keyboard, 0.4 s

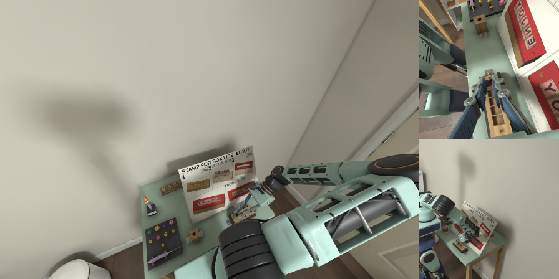R 147 723 305, -62 74 -26, -39 0 92, 14. Camera 785, 0 63 77, 100 0 0

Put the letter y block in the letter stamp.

> f3 x5
